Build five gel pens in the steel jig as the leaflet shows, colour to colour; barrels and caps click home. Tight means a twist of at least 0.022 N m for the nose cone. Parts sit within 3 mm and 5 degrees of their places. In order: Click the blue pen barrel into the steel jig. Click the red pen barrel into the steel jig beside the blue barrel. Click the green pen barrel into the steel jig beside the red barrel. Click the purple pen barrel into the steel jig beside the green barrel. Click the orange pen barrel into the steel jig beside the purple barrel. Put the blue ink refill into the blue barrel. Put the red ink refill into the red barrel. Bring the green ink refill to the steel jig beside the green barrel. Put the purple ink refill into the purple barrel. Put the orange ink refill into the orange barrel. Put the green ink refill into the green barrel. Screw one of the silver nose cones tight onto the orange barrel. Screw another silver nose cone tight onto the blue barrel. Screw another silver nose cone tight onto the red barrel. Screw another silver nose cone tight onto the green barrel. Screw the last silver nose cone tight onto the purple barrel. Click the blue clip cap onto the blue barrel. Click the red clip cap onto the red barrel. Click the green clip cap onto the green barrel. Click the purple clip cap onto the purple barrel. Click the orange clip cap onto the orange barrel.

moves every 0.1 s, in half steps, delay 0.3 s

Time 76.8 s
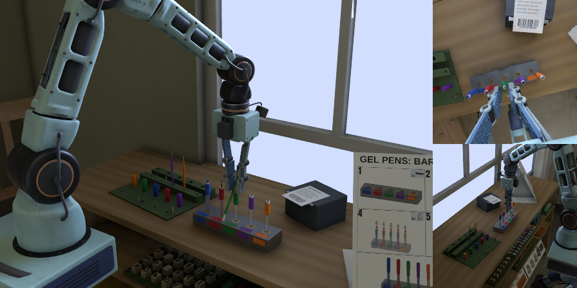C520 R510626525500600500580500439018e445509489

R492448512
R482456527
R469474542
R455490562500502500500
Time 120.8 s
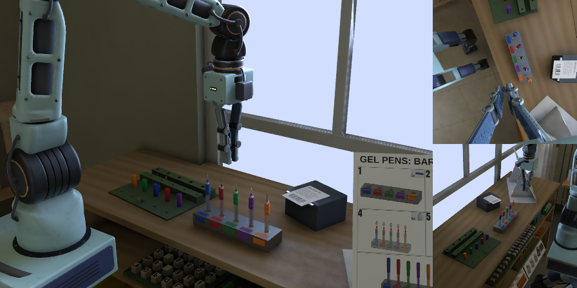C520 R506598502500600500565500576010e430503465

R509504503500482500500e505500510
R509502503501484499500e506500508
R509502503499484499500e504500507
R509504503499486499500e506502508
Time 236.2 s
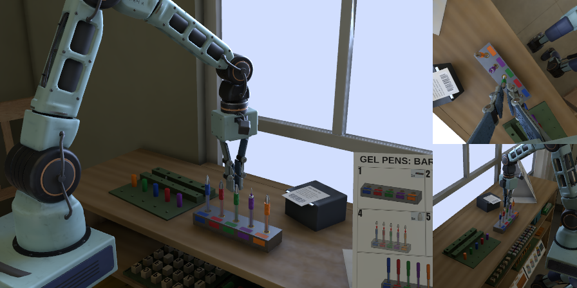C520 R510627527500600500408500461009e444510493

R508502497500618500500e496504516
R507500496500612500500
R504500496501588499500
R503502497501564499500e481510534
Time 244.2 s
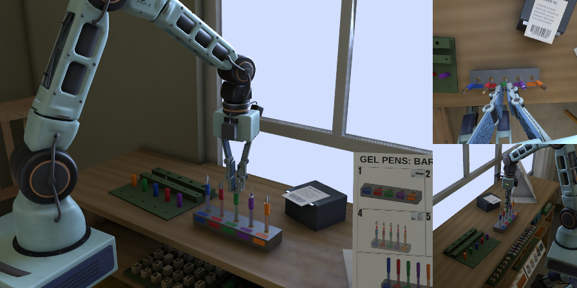C520 R510627525500600500589500455010e448509485

R501500501500606500500
R500500500500614500500
R500500500503616500500
R500500500501616499500
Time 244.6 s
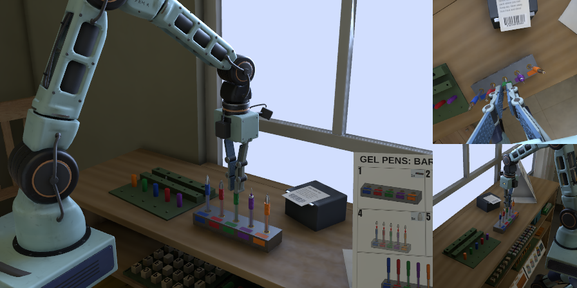C520 R510627525500600500556500417010e447509486

R501500499500618500500
R500500500500616500500
R500500500501616499500
R500500500501616499500
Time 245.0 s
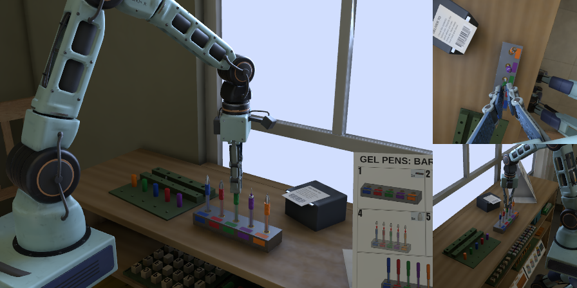C520 R510627525500600500473500404010e445509489

R500500500500600500500
R501500499500570500500
R501500499500548500500
R500500500501540499500
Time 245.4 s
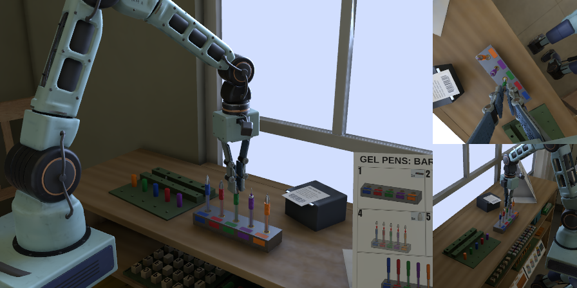C520 R510627525500600500409500458010e443510493

R500500500501538499500
R500500500500538500500
R501500501500552500500
R501500501500582500500e496502507
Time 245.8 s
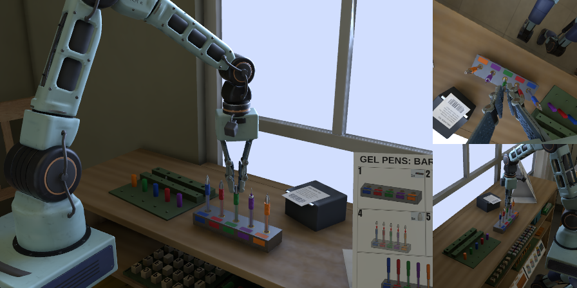C520 R510627525500600501400500494010e442510494

R500500500500606500500
R500500500500616500500
R500500500500602500500
R500500500499576499500
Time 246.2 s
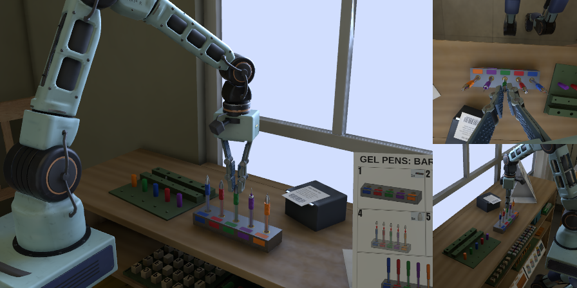C520 R510627525500600500410499543010e442510496

R500500500499554499500e481510534
R500500500501530499500e480510536
hold
hold
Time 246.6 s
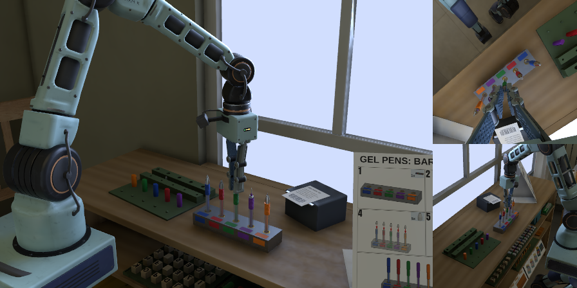C520 R510627525500600500457500590010e440511500

hold
R501500499499500499510
R501500499500500500509
R500500500500500500500
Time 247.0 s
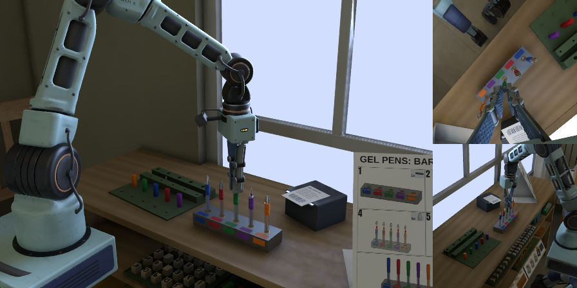C520 R510627525500600501465499594010e437512504

hold
R499500501500488500500
R500500500500466500500e497502506
R500500500500438500500
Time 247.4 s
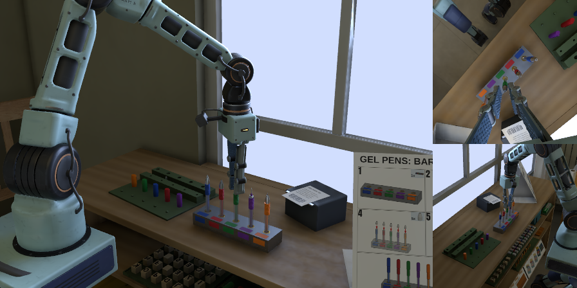C520 R511627525500600500465500594019e437512504

R499500501499410499500
R501500499499394499500
R500500500500386500500
R500500500500384500500
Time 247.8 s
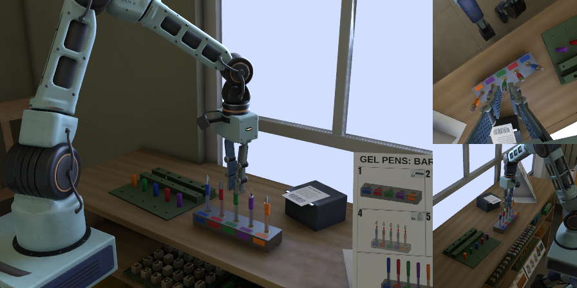C520 R510627525500600500436500577019e437512504

R500498500500386500500
R500498500500386500500
R500500500500386500500
R500500500500386500500
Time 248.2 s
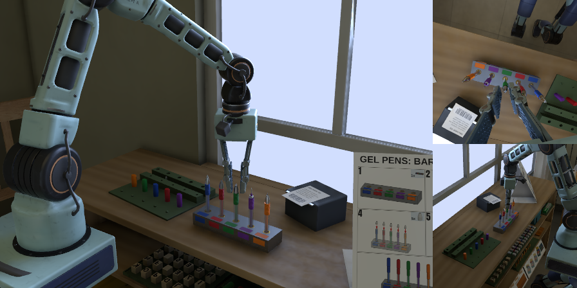C520 R510627525500600500400500502019e440511499

R500500500499384499500
R500500500499386499500
R500500500500386500500
R500500500500386500500
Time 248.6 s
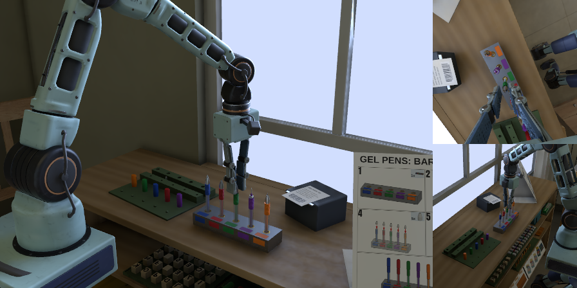C520 R510627525500600501433501426019e442510495

R500500500500384500500
R500500500497384500500
R501500499499386499500
R500500500500386500500
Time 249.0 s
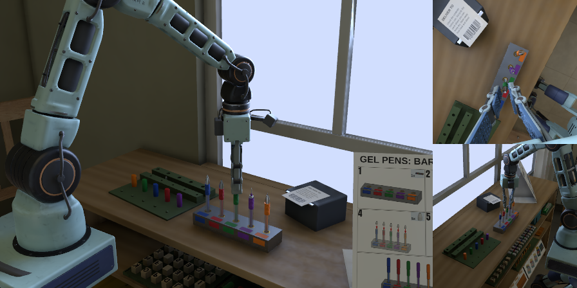C520 R510627525500600501513501401019e444509491

R499500499500384500500
R500500500500384500500
R500500500499384499500
R501498501499384499500
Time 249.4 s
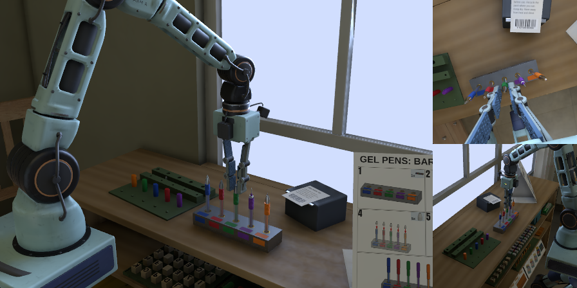C520 R510627525500600500583500445019e446509488

R500500500500386500500
R500500500499386501500
R500500500500386500500
R499500501500384500500
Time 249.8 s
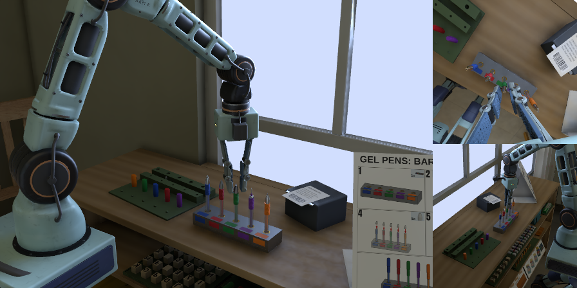C520 R510627525501600500596499528019e448509485

R499500499499384499500
R500500500499384499500
R500500500500386500500
R500500500500396500500
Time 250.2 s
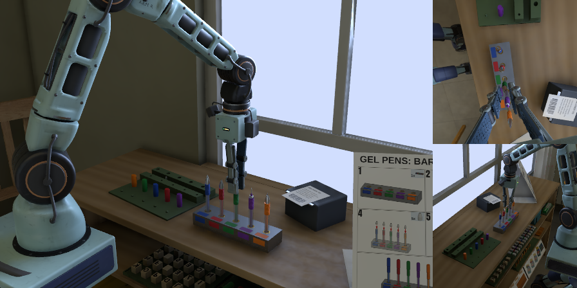C520 R510627525500600500541500591019e450509482

R500500500500418500500
R500500500500446500500
R500500500500476500500
hold
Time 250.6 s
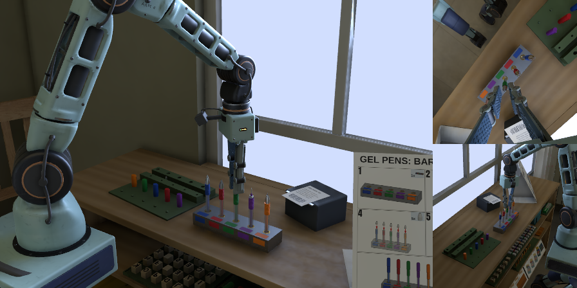C520 R510626525501600500463500593019e451509479

hold
hold
R500500500500500500481
hold
hold
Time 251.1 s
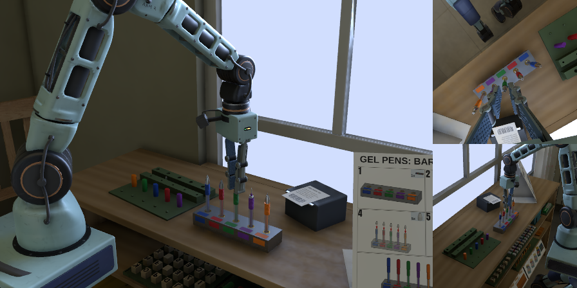C520 R510626525500600500448500586019e452509479

hold
hold
hold
R501500499500514500500
